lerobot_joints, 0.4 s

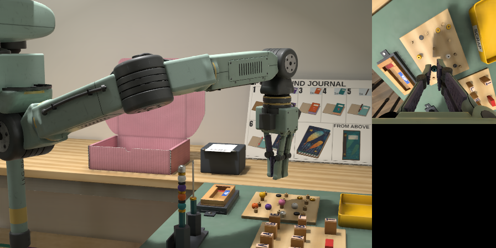R joints 23 109 -89 82 -71 93 -2, 762 198 93, 1 0 -100, 88 -47 1, 12. Torso joints 567. Camera 898 -979 369, -28 95 -14, 96 29 0
{"j1.pos": 22.6, "j2.pos": 109.4, "j3.pos": -89.1, "j4.pos": 82.1, "j5.pos": -71.2, "j6.pos": 93.0, "j7.pos": -1.6, "grip.pos": 10, "t1.pos": 567.5}

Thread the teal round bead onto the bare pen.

{"j1.pos": 36.5, "j2.pos": 114.1, "j3.pos": -81.6, "j4.pos": 92.3, "j5.pos": -65.1, "j6.pos": 96.9, "j7.pos": -0.4, "grip.pos": 7, "t1.pos": 567.4}
